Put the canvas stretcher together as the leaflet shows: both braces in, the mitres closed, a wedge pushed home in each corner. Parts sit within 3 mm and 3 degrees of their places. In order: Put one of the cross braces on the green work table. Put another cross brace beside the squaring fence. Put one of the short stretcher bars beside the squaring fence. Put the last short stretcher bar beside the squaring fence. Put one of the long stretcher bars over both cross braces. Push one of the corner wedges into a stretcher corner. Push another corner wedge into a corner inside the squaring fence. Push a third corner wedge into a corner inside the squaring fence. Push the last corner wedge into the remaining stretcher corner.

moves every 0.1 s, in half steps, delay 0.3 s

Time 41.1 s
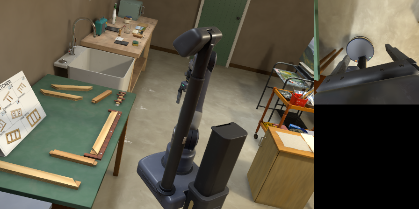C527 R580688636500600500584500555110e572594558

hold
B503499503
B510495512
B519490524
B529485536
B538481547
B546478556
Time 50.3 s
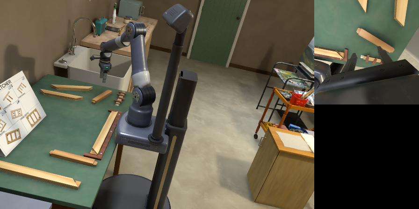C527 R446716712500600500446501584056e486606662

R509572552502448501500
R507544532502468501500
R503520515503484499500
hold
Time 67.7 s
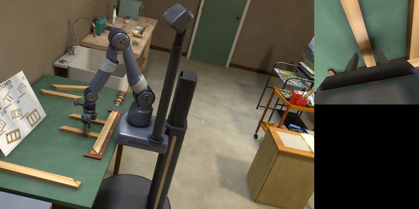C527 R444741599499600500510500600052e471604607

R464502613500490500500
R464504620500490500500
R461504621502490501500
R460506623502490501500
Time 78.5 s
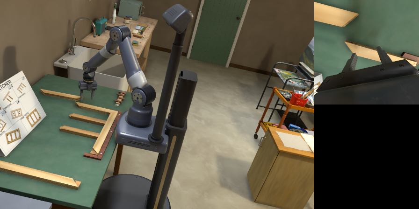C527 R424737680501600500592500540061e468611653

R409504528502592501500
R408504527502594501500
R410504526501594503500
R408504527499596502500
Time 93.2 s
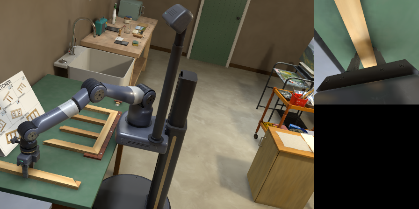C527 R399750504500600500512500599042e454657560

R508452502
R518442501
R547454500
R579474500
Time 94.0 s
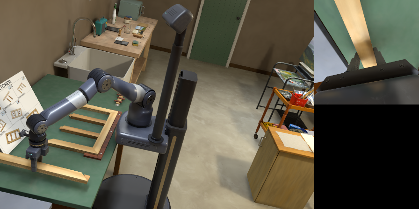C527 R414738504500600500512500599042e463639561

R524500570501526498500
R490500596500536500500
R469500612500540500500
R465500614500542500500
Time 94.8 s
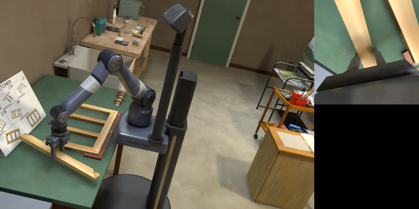C527 R422739536500600500552500585042e466620577

R464500616502544501500
R465500614503542499500
R465500611500540500500
R465500611500542500500
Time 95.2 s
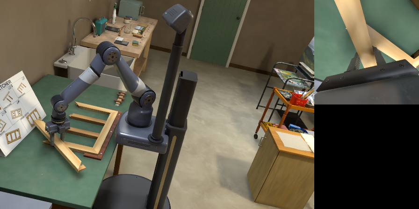C527 R415740558500600499574501567042e463617587

R465500614502544501500
R466500613502540501500
R466500613500540500500
R465500611500542500500
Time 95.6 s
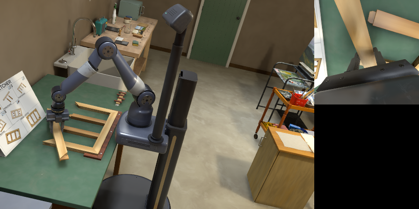C527 R406740585500600500593500536042e457616603

R467500608502540501500
R470500603502538501500
R476498576500528500500
R486498547500518500500
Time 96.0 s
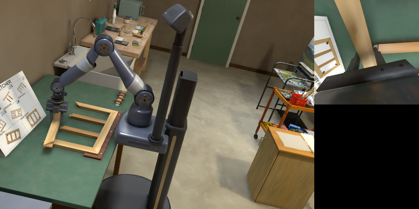C527 R398741609500600500600500506042e453617616

R494498522
hold
hold
hold
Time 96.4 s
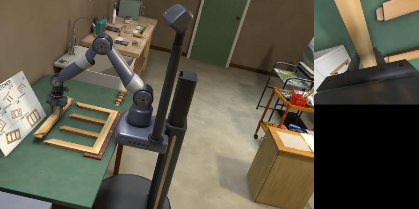C527 R394741621500600500600500491042e451618621

hold
R503510502
R504526505
R505538507
R508538507
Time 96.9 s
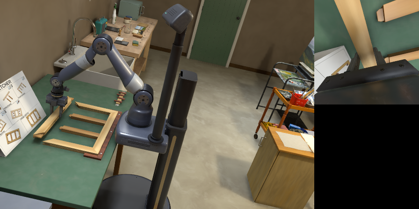C527 R394742621500600500600500491042e450619622

R515526502
R522510499
R522502499
R519502499
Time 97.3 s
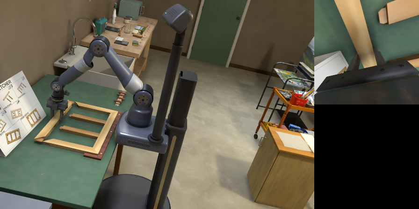C527 R395750622500600500600500491042e447622622

hold
hold
hold
R510502499
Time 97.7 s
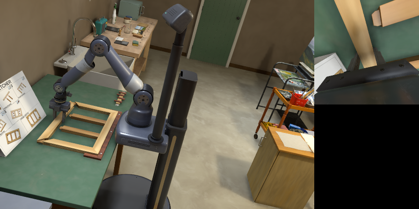C527 R399750622500600500600500491042e448622622

R517502498
R524502498
R531502499
R531502499
R524502498
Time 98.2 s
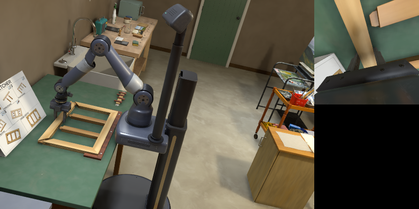C527 R401750622500600500600500491042e449620622

R520502498
R514502499
R509502501500500500500
hold
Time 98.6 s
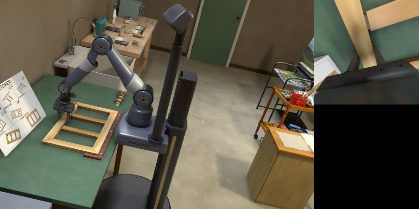C527 R406750621500600500600500491042e451618622

hold
R509502501501500498516
hold
R507502500500500500500
hold
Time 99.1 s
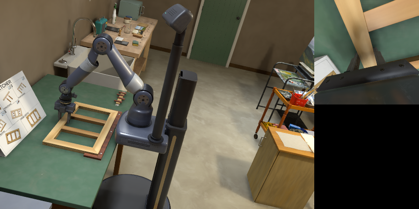C527 R406750621499600500600501491042e451618622

R502492501
R501480503
R502462501
R503442502
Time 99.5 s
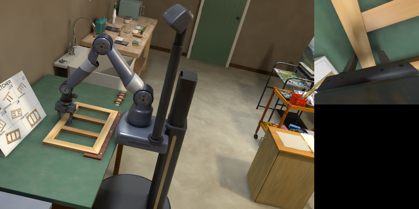C527 R407750621500600500600500491058e451618622

R514438513500494500500
R527454532500484500500
R547476555500474500479
R567492576503462499500
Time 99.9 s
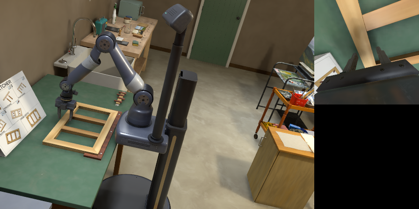C527 R407743621500600500600500491058e456614622

R581502591503454499500
R583506595503454499500
R582506597502454501500
R584504598503452502500
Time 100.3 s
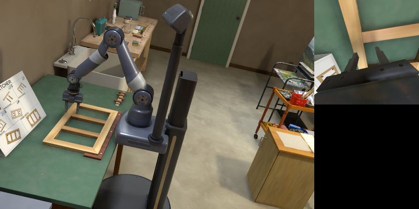C527 R419736635500600501599500515044e466606630

R583504595504452500500
R583504595504452500500
R582506597503452499500
R582506597503452499500
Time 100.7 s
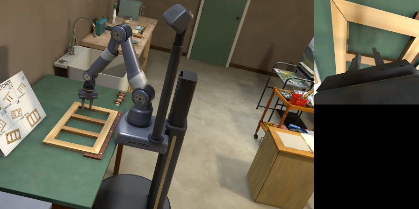C527 R434738653498600501590501544037e473604639

R582506597503452502500
R584504598503450502500
R582504597502452501500
R581504596502452501500
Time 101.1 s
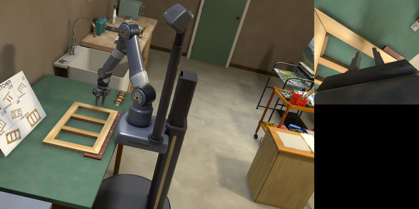C527 R452739674497600502569501572037e481603650

R581506596502452501500
R576506591504456500500
R566504578503462499500
R546502557502472501500
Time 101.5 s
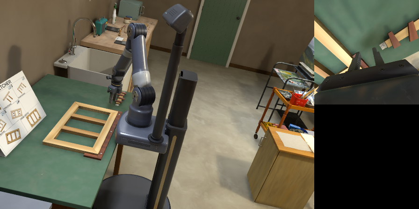C527 R472740697494600501535501594037e495605666

R522502529502486501500
R509500512501494498500
R501500503501498498500
hold
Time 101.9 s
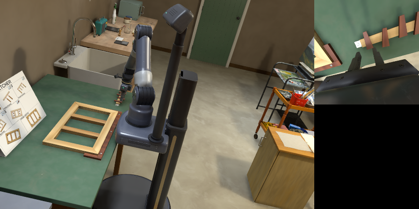C527 R484741711492600500511501599037e501607673

hold
hold
hold
R498500496
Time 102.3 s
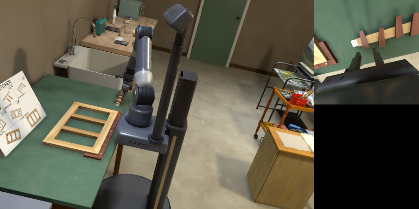C527 R485741712493600501509500600037e501608673

hold
hold
hold
R500508500
R499518502
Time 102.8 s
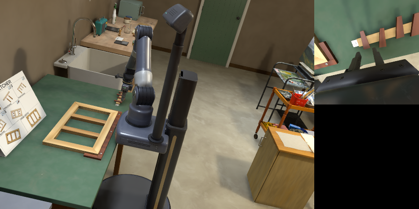C527 R484741712493600501509500600037e501608673

R499526502
R499530502
R500524500
R500514500500500500496
R500506500
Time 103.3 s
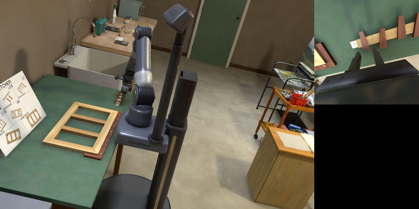C527 R484745712493600501509500600037e499611677

R500502500500500500467
hold
hold
hold
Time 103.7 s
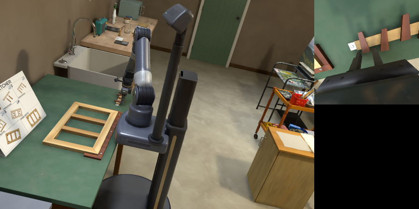C527 R484748712493600500509500600033e499612678

R500496500
R500486500
R499474497
R491464488500504500500
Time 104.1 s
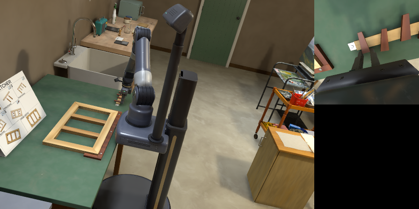C527 R484748712493600500509500600022e499612678

R477458475501510498500
R458470450499518497500
R438488429499526497500
R422498415499532497500
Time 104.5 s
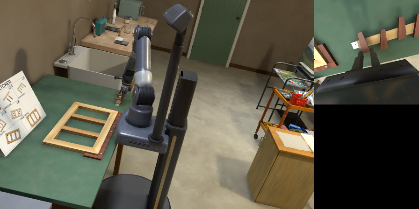C527 R483742711493600501512500599022e500609674

R416500409498534496500
R416500407497534498500
R416500407497534498500
R417500408497534498500
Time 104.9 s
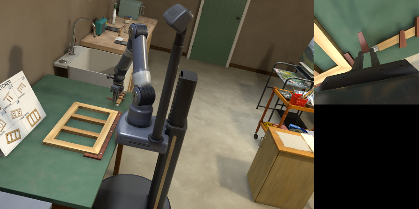C527 R467740693497600502534499594022e489604661

R416502409497536498500
R416502409497536498500
R416502409497534498500
R425508419496530500500
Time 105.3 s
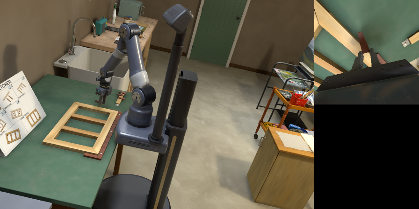C527 R448740673500600501557499582022e478604651

R437518430496526500500
R457534454496518500500
R477546480497510501500
R488542500
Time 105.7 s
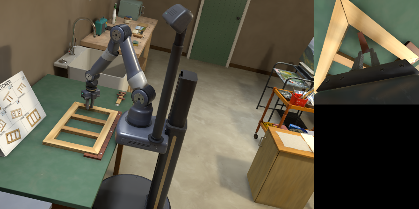C527 R432742655501600499574499567022e468607641

R491530507
R494518510500500500500
R495508509
R497504505
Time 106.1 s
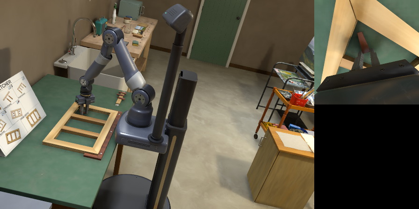C527 R428750653501600498577500564022e460613643

hold
hold
R500498504
R500492507
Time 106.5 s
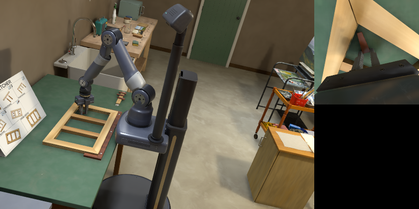C527 R428751654501600498577500564022e459614643

R499488509
R499490509
hold
R501498503
hold
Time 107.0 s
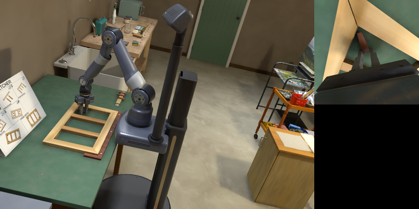C527 R427749655501600498577500564022e460613644

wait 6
R501500503
R499500506
R496498507
R497498505
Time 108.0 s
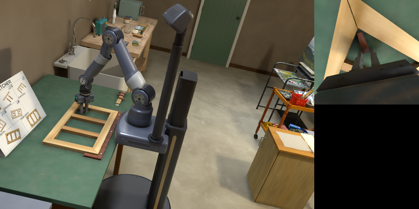C527 R427749656501600498577500564022e460613644

hold
R502500501
hold
hold
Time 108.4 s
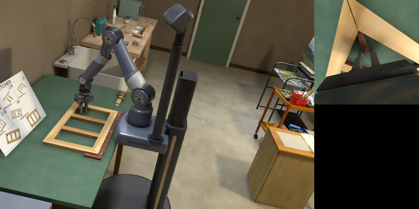C527 R426749657501600498577500564022e460614645

R498500503
R493500508
R491498511
R489498515
R488498516
R492500514
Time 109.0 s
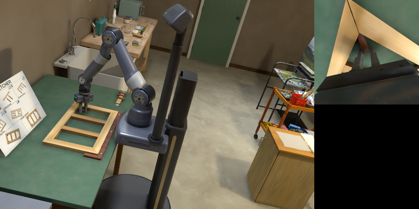C527 R425749659502600498577500564022e460614646

R494500510
R496500507
hold
R502498501
